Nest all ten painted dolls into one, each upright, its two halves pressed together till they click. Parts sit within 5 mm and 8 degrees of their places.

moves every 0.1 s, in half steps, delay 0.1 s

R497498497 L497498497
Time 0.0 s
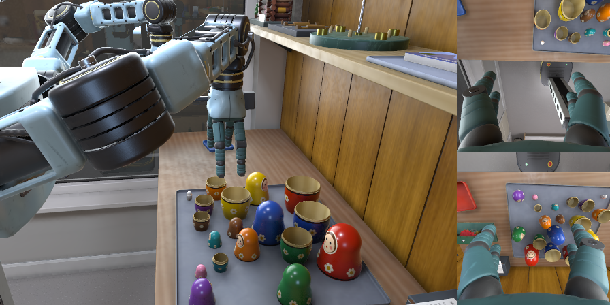C524 R499568400500600500482500598112t519434631i519566631m481566631r481434631e471524329 L455562487500600500518500402112t519566631i519434631m481434631r481566631e384518511

B501503502
B503510508
B506519516
R499500507 L499502507 B510529524
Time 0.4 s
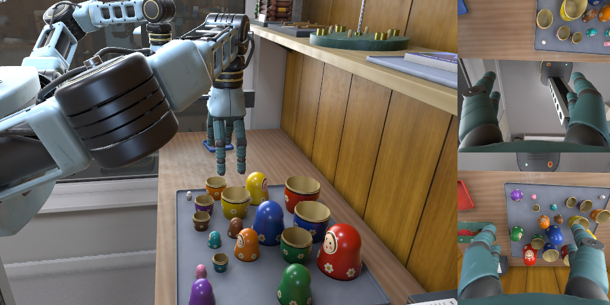C524 R499568405500600501480499598112t519434631i519566631m481566631r481434631e473524336 L454561492500600501520501402112t519566631i519434631m481434631r481566631e381518515

B512538530
B514546536
B515552541
B516556545
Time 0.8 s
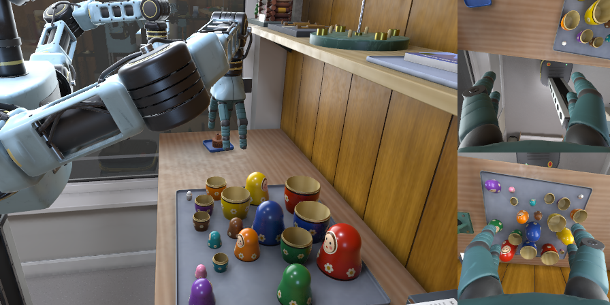C524 R499568439500600500470500595112t519434631i519566631m481566631r481434631e481524366 L445562520500600500531500405112t519566631i519434631m481434631r481566631e370518535

B517558547
B518559548
B517558548
B516556546
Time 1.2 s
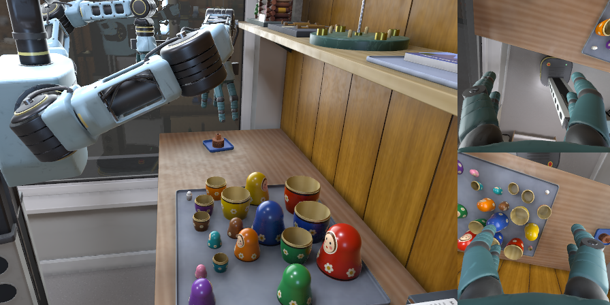C524 R493568483500600500456500590112t519434631i519566631m481566631r481434631e485524408 L427562556500600500544500410112t519566631i519434631m481434631r481566631e351518559

B515553542
B514547537
B512539532
B510531526
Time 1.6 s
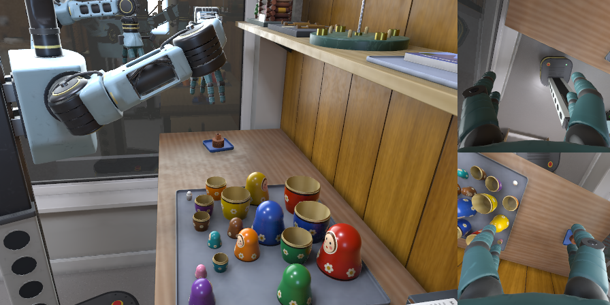C524 R482568518500600499446501584112t519434631i519566631m481566631r481434631e484524441 L408562582500600499555499416112t519566631i519434631m481434631r481566631e333518575

B508523518
B505513510
hold
hold
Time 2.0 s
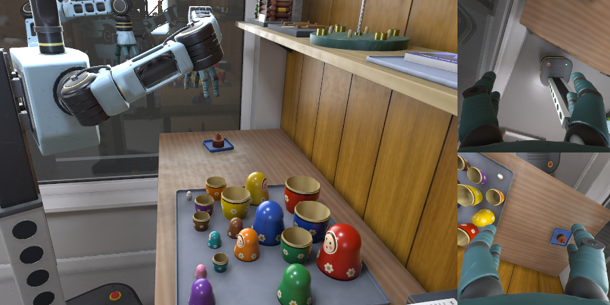C524 R479568529500600499443500582112t519434631i519566631m481566631r481434631e484524452 L403562590500600499558500418112t519566631i519434631m481434631r481566631e327518581

hold
hold
hold
hold
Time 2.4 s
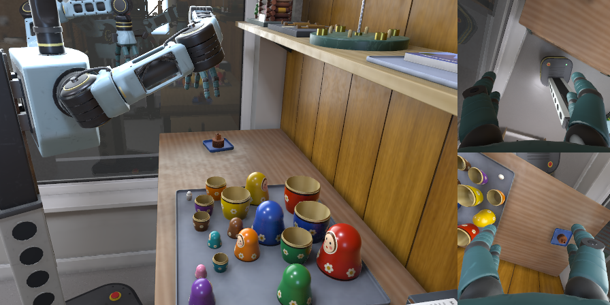C524 R479568527500600500443500582112t519434631i519566631m481566631r481434631e483524452 L403562589500600500558500418112t519566631i519434631m481434631r481566631e328518580

hold
hold
hold
hold
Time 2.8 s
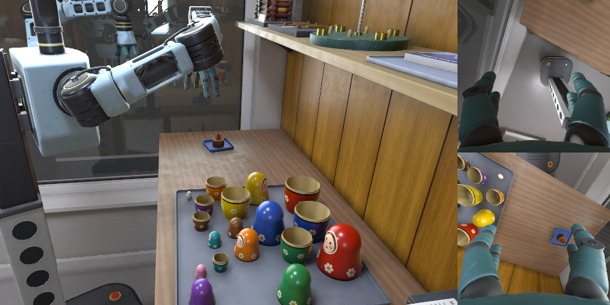C524 R479568528500600500443500582112t519434631i519566631m481566631r481434631e483524452 L403562589500600500558500418112t519566631i519434631m481434631r481566631e327518580

hold
R500504486500504500500t500503500i500497500m500497500r500503500
R499510472500510500500t500512500i500488500m500488500r500512500
R500516450500518500500t500512500
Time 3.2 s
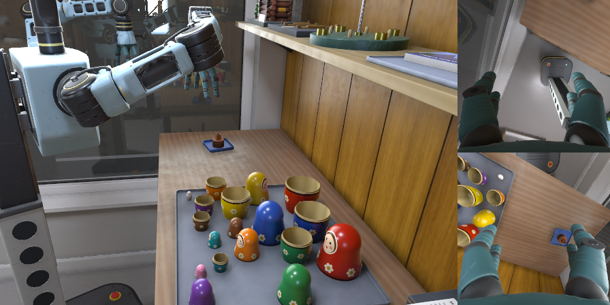C524 R479568527500600500444500583111t519436631i519564631m481564631r481436631e484524452 L403562589500600500558500418112t519566631i519434631m481434631r481566631e328518581

R501522435500526500500t500511500i500489500m500489500r500511500
R501530419500532500500t500511499i500490499m500490499r500510499
R500534409500536500500t500511500i500489500m500489500r500511500
R501538402499538501500t500511500i500489500m500489500r500511500e512514408
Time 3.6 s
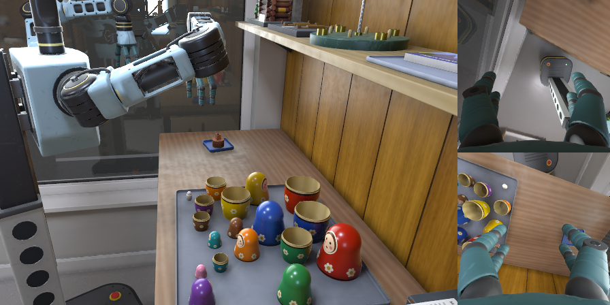C524 R479573514501600500460500592077t519454631i519548631m481548631r481452631e487527438 L403562589500600500558500418112t519566631i519434631m481434631r481566631e327518581

R501536402499538501500t500512500i500488500m500488500r500512500e507514408
R501534411499536501500t500505500i500489500m500489500r500511500
R499528422499532501500t500505500i500496500m500496500r500504500
R498522441499524501500t500501500
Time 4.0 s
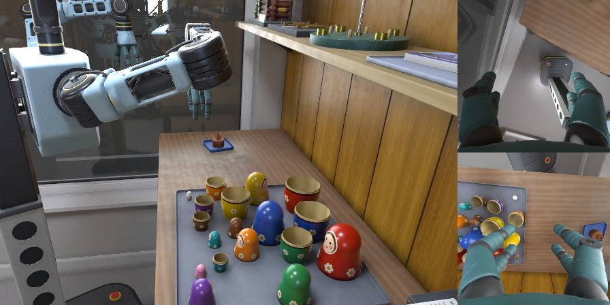C524 R479580498500600501481499598056t519464631i519536631m481536631r481464631e488529422 L403562589500600500558500418112t519566631i519434631m481434631r481566631e328518581

R499516458499518501500t500506499i500494499m500494499r500506499
R501508476t500501500i500497500m500497500r500503500
R500504489t500505499i500493499m500493499r500507499
R498500496t500499500i500501500m500501500r500499500
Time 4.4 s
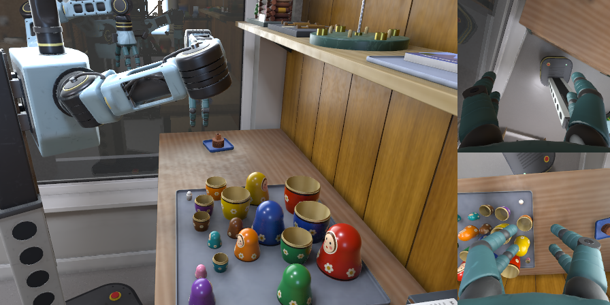C524 R480582493500600500489500599049t519467631i519533631m481533631r481467631e488531417 L403562589500600500558500418112t519566631i519434631m481434631r481566631e328518581

Ri500501500m500501500r500499500
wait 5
R498498496
hold
hold
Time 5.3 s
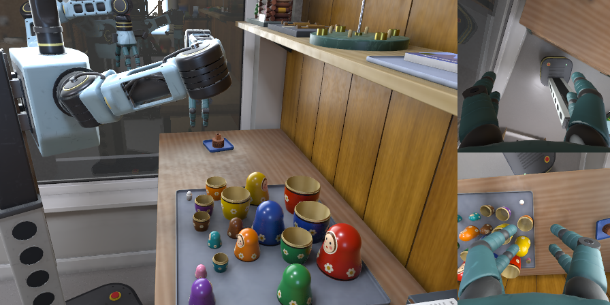C524 R479582493500600500489500599050t519467631i519533631m481533631r481467631e488531417 L403562589500600500558500418112t519566631i519434631m481434631r481566631e328518581

hold
R498516493500500497500t500506500i500494500m500494500r500506500
R497534489501498493500t500512500i500488500m500488500r500512500
R494562480501496490500
R491582475501496487500t500505499i500490498m500490498r500510498e504526479
